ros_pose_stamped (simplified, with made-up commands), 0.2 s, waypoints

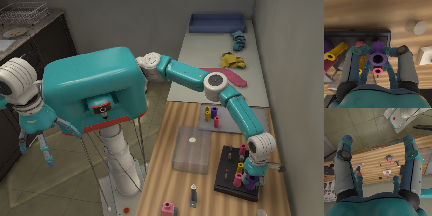R 467 -136 485, 0 0 -100, 0 100 0, 126, tips 0 -73 123, 72 0 123, 0 72 123, -72 0 123. L 579 494 103, 0 2 -100, 99 11 1, 29, tips 0 22 121, 21 0 122, 0 -21 121, -21 0 121. Base. Camera 989 54 969, -73 19 -66, 31 95 -8
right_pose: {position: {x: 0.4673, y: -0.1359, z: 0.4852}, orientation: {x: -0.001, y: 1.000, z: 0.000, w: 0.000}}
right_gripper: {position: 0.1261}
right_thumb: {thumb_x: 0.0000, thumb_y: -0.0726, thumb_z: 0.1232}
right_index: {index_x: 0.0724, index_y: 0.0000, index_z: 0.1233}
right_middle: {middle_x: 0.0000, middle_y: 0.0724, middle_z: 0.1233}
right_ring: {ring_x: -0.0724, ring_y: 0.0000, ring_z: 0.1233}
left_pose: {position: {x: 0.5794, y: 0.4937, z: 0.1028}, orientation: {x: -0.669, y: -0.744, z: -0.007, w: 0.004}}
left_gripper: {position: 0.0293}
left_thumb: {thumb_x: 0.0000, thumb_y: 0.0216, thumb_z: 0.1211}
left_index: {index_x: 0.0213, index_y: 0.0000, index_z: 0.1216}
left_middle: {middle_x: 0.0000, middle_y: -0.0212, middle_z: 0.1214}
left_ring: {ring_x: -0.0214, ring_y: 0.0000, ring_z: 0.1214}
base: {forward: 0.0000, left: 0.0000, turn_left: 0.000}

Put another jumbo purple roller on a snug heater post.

right_pose: {position: {x: 0.4676, y: -0.1362, z: 0.4856}, orientation: {x: 0.000, y: 1.000, z: 0.000, w: 0.000}}
left_pose: {position: {x: 0.5795, y: 0.4950, z: 0.0833}, orientation: {x: -0.668, y: -0.744, z: -0.009, w: 0.004}}
left_gripper: {position: 0.0150}
left_thumb: {thumb_x: 0.0000, thumb_y: -0.0075, thumb_z: 0.1012}
left_index: {index_x: -0.0194, index_y: 0.0000, index_z: 0.0888}
left_middle: {middle_x: 0.0000, middle_y: 0.0189, middle_z: 0.0896}
left_ring: {ring_x: 0.0185, ring_y: 0.0000, ring_z: 0.0896}
base: {forward: -0.0001, left: 0.0000, turn_left: 0.000}
